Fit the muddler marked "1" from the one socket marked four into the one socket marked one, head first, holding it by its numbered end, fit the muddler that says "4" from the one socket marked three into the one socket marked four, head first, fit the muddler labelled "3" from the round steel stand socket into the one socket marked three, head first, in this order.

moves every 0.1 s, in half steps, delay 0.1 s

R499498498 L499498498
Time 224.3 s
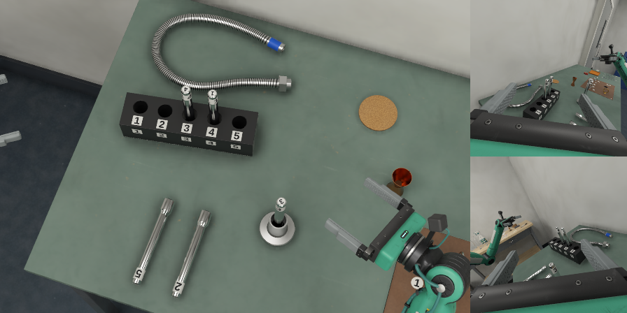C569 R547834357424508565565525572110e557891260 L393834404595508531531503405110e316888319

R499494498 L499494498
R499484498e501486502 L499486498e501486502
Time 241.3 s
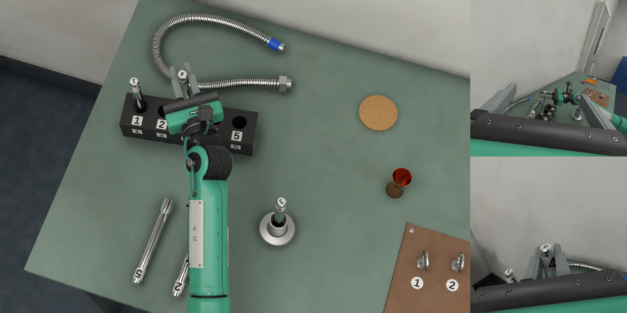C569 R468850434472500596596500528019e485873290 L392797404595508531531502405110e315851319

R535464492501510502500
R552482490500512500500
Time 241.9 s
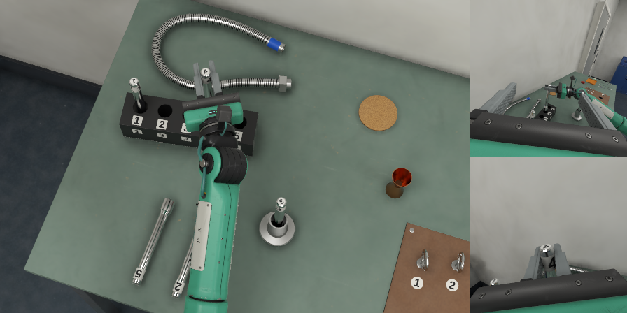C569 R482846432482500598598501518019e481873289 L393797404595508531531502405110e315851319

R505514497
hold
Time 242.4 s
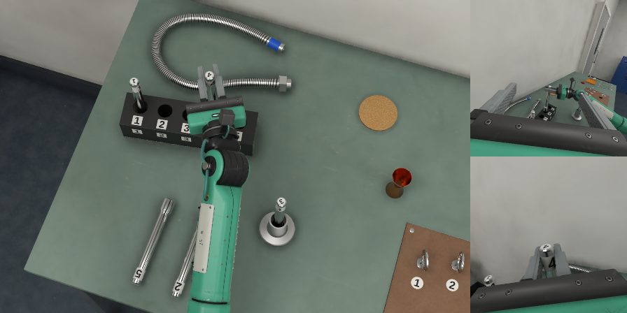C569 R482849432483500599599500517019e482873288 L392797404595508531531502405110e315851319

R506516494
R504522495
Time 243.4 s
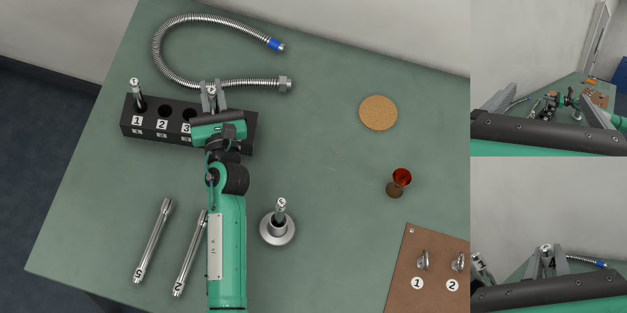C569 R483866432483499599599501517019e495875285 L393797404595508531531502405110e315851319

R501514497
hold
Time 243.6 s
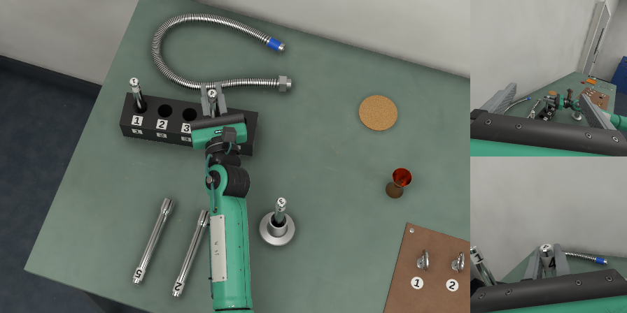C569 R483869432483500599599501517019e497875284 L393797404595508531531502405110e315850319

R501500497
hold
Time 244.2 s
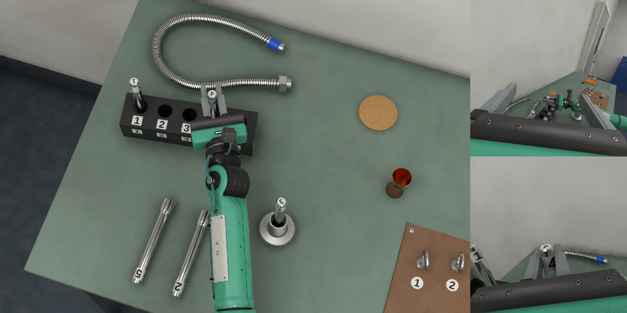C569 R483869432483500599599500517022e498875284 L393797404595508531531502405110e315851319

hold
hold
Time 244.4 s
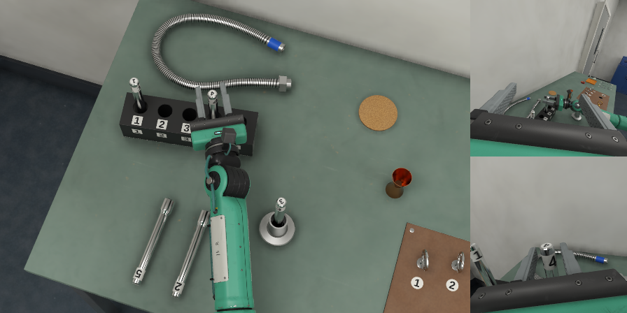C569 R483870432483500599599500517040e498875284 L393797404595508531531502405110e315851319

hold
hold
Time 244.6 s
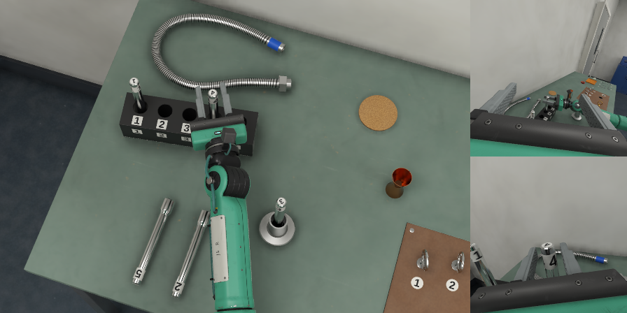C569 R483870432483500599599500517040e498875284 L393797404595508531531502405110e315851319

R503482489
R504464477
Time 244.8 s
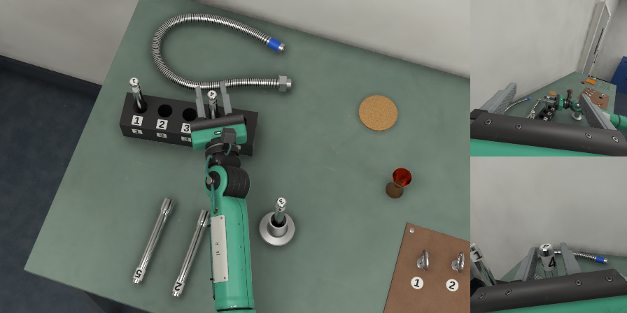C569 R483870432483500599599500517040e498875284 L393797404595508531531502405110e315851319

R505442463
R505426451
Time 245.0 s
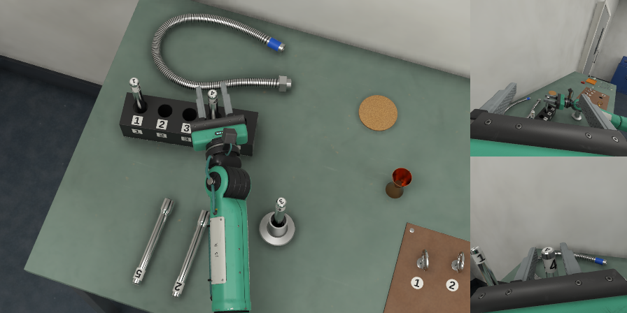C569 R483866430483500599599500517040e495875282 L393797404595508531531502405110e315850319

R509416445
R514414442
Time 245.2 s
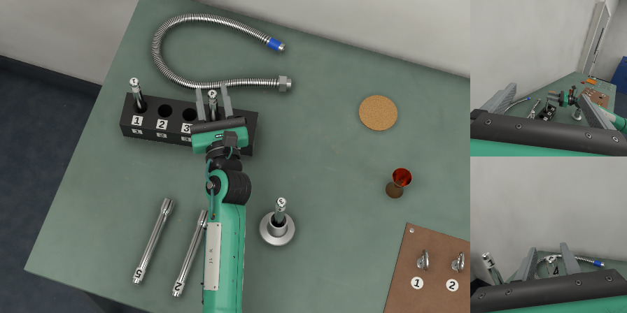C569 R484859425483500599599500517040e488876279 L393797404595508531531502405110e315851319

R524426432500498500500
R534440424e510508456
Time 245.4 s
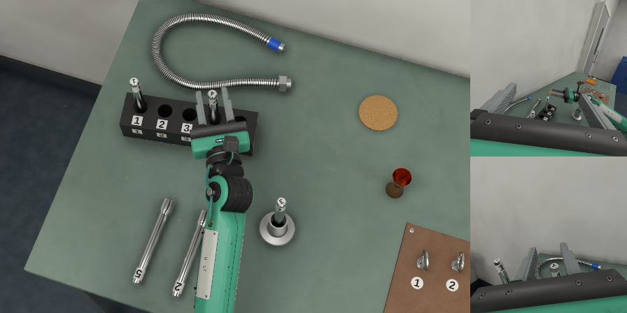C569 R485850418484500599599500516040e482876276 L392797404595508531531502405110e315851319

R543464417
R552484412500498500500
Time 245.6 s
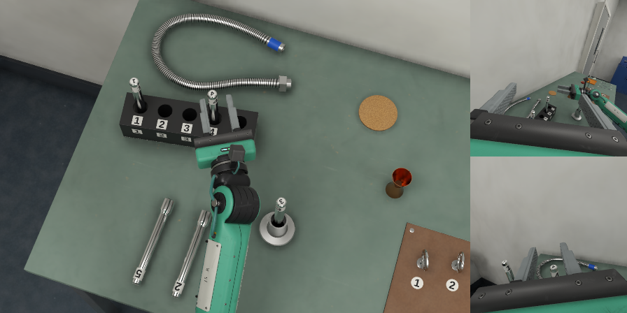C569 R488843410483500599599500517040e482877271 L392797404595508531531502405110e316851319

R555500410500496500500
R556506412
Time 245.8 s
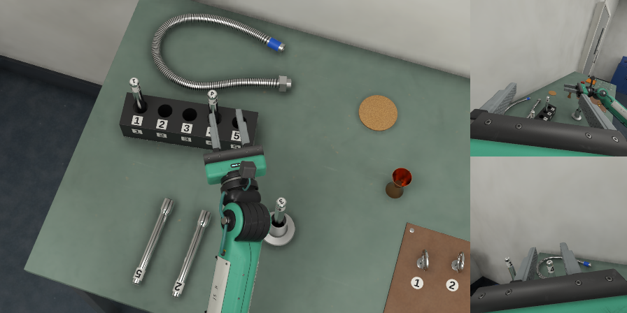C569 R493841401482501598598500518040e486878263 L393797404595508531531502405110e316851319

R557510414500496500500
R559510413500496500500
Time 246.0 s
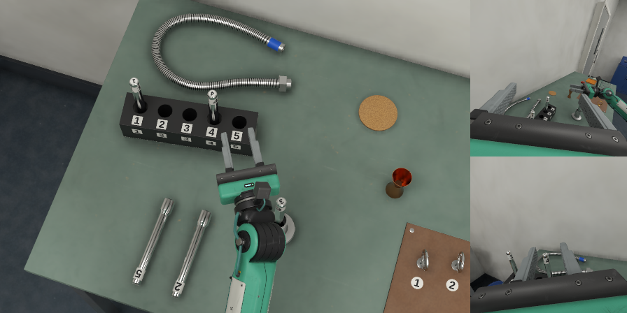C569 R499842391481501598598500519040e493878253 L393797404595508531531503405110e316851319

R557508414500496500500
R556510414500496500500
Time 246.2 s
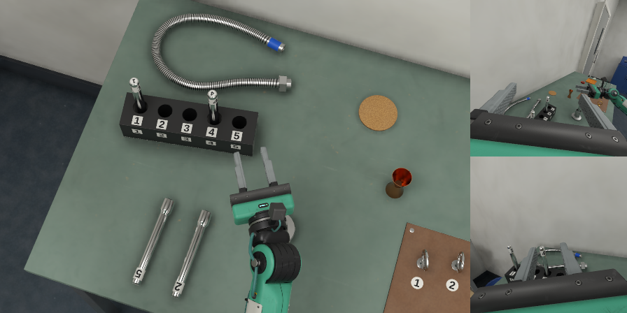C569 R505844382480501598598500520040e502876243 L393797404595508531531502405110e316851319

R553516418
R548524430500496500500
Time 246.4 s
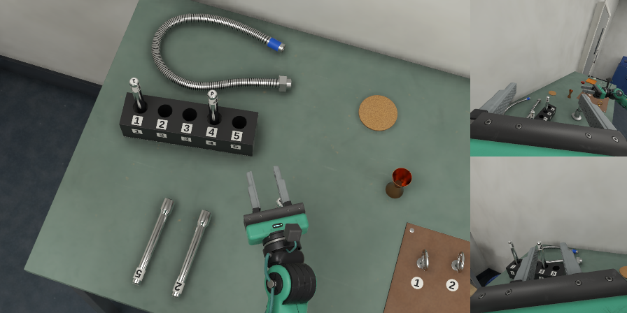C569 R511845373478501598598500522040e511872232 L393797404595508531531503405110e316851319

R536542457
R522560486
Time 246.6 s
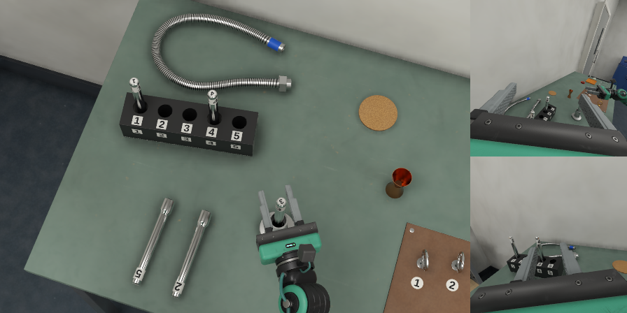C569 R516847365477502597597500523040e520866221 L393797404595508531531503405110e316851319

R509556504
R499538510
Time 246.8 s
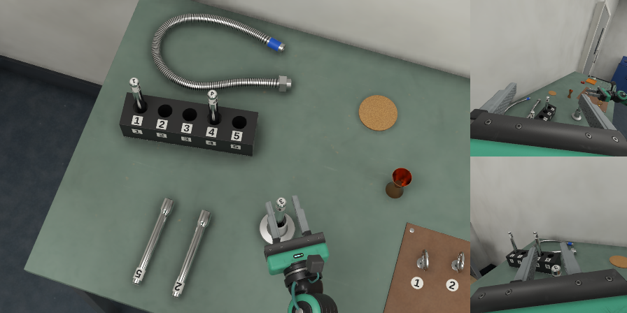C569 R519854363477502597597500523040e525863218 L393797403595508531531503405110e316851319

R496518505
hold
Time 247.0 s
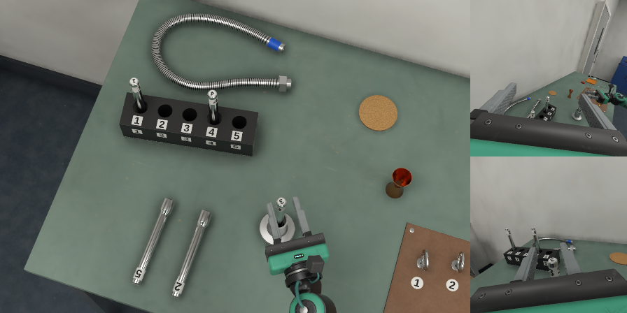C569 R519858365477501597597500523040e524864219 L393797404595508531531502405110e316851319

hold
hold
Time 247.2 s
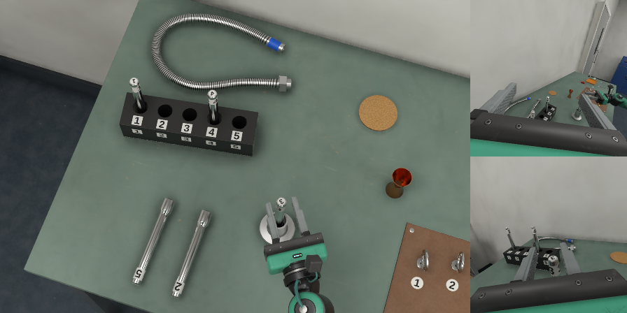C569 R519859365477501597597500523040e523864219 L393797404595508531531502405110e316851319

hold
hold
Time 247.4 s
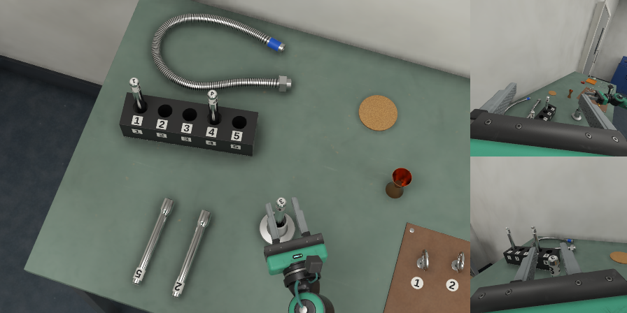C569 R519859364477501597597500523040e523864219 L393797404595508531531503405110e316851319

R500500500
R500500500
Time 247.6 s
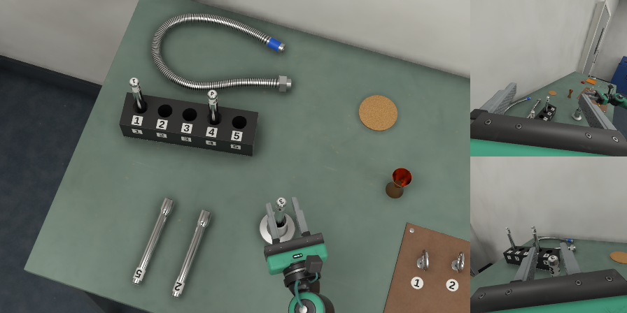C569 R519859365477502597597500523040e523864219 L393797404595508531531502405110e316851319

hold
hold
R498512508
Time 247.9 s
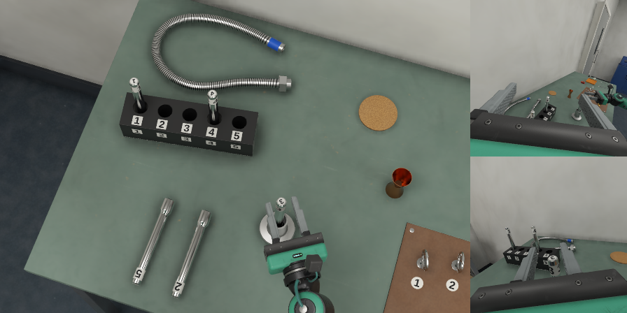C569 R519859365477502597597500523040e523864219 L393797404595508531531503405110e316851319

R495526519
R494536526
